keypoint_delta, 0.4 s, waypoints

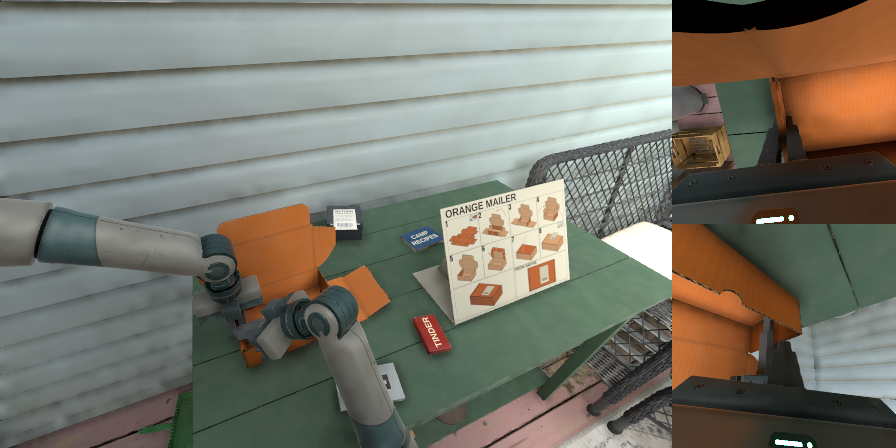R -200 556 351, -75 61 25, -40 -12 -91, 0. L -224 630 387, 0 100 0, 91 0 42, 8. Base. Camera 651, 0 60 80, 100 0 0

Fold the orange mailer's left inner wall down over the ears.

R500514500501501500501501500 L500499500505500502496500498 B500500500
